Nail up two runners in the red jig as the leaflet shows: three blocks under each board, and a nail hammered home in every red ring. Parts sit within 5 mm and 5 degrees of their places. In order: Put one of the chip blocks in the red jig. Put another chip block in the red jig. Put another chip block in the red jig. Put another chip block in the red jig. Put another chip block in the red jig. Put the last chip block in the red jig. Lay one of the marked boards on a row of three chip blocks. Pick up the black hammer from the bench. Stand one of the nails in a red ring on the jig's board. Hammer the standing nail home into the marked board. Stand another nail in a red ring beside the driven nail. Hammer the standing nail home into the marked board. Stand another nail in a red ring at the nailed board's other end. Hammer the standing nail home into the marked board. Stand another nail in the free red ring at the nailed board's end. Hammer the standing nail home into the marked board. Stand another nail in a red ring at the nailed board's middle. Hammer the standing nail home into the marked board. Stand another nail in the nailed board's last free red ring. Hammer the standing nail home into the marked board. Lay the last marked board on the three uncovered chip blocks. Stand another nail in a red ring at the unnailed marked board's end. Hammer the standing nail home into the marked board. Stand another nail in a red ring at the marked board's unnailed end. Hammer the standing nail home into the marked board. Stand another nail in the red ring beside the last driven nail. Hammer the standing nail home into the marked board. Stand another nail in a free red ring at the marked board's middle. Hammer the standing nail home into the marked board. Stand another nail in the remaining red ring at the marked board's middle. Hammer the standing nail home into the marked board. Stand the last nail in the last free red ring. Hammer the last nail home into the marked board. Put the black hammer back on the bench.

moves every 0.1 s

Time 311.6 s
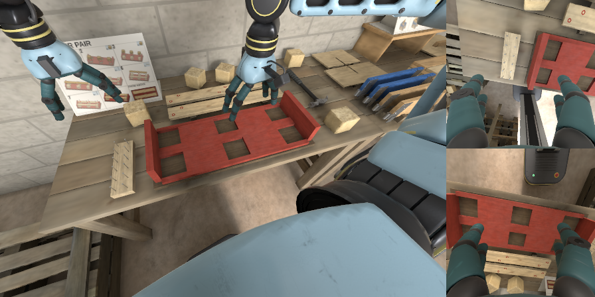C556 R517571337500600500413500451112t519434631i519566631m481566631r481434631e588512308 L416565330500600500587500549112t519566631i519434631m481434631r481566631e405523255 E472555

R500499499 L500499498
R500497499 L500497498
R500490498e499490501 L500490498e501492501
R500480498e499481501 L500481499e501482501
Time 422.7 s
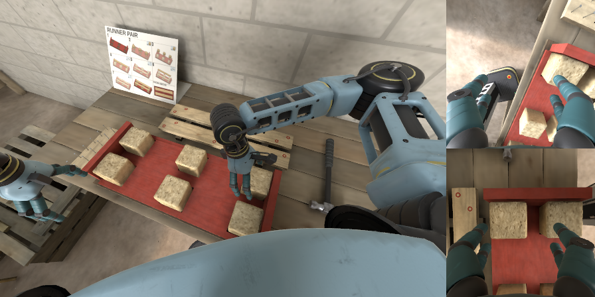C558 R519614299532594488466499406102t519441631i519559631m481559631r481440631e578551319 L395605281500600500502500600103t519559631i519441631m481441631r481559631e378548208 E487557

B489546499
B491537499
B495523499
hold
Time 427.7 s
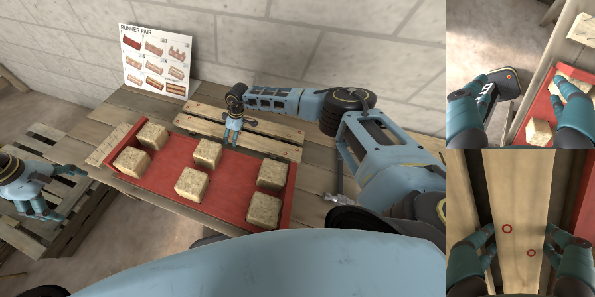C558 R511645362500600500466500406071t519455631i519543631m481543631r481456631e569565318 L395605281500600500502500600103t519559631i519441631m481441631r481559631e376548207 E487557

Rt500522497i500467494m500467494r500535494
Rt500530495i500457488m500457488r500546488
Ri500457488m500457488
Rr500544488
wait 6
R501491498
R501481499
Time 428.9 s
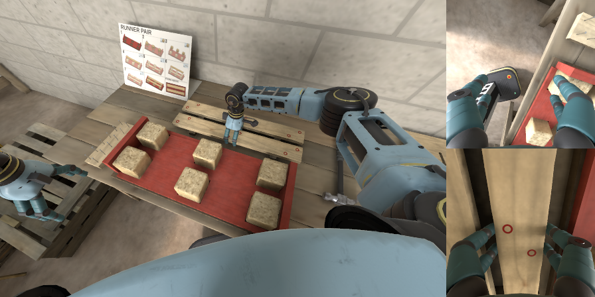C558 R511644362499600500466500406068t519458631i519542631m481542631r481458631e569565317 L395605281500600500502500600103t519559631i519441631m481441631r481559631e376548207 E487557

R501465499
R500453499
R500445499
R499445497
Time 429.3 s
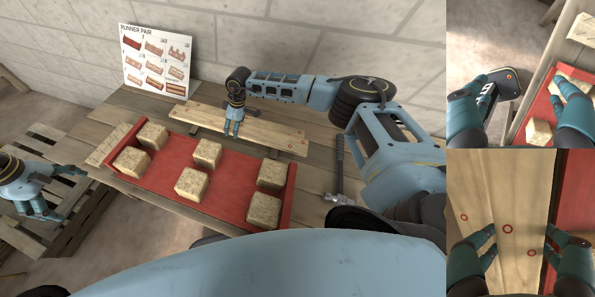C558 R511628362499600500466500406068t519458631i519542631m481542631r481458631e572559318 L395605281500600500502500600103t519559631i519441631m481441631r481559631e376548207 E487557

R494454489
R488466479
R481480467
R475490459
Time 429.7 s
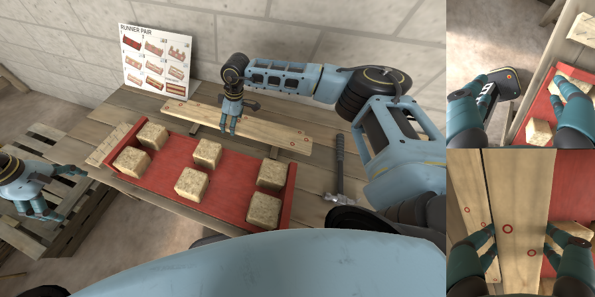C558 R506618354499600500466500406068t519458631i519542631m481542631r481458631e574554318 L395605281500600500502500600103t519559631i519441631m481441631r481559631e376548207 E487557

R472496454
R470498452
R470499451e486500503
R470499451e481498504
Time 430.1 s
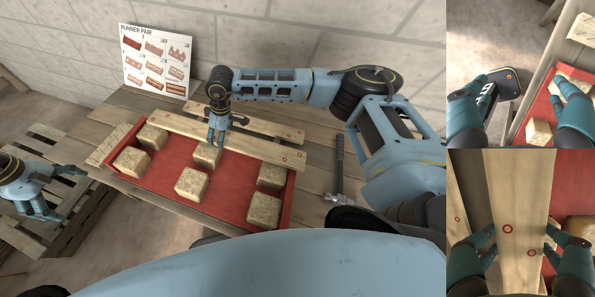C558 R496618338500600501466500406068t519458631i519542631m481542631r481458631e571554319 L395606281500600500502500600103t519559631i519441631m481441631r481559631e376548207 E487557

R471499452
R471498452
R471498452
R471498451
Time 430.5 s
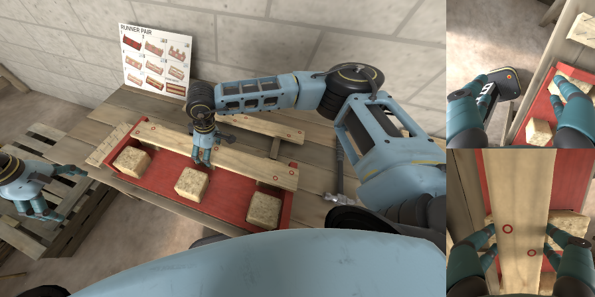C558 R486617321500600500466500406068t519458631i519542631m481542631r481458631e563553320 L395605281500600500502500600103t519559631i519441631m481441631r481559631e376548207 E487557

R471498452
R471499453
R474503456
R478507462
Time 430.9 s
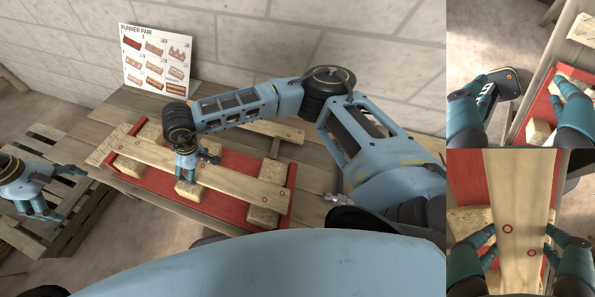C558 R476618305500600500466500406068t519458631i519542631m481542631r481458631e552555320 L395606281500600500502500600103t519559631i519441631m481441631r481559631e376548207 E487557

R486507475
hold
hold
hold
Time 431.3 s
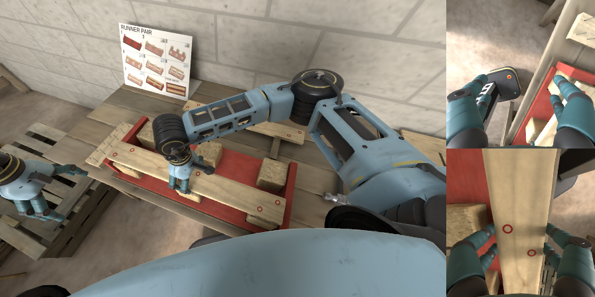C558 R473620300500600500466500406068t519458631i519542631m481542631r481458631e547556319 L395605282500600500502500600103t519559631i519441631m481441631r481559631e376548207 E487557

R501498499
hold
hold
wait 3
R502500499
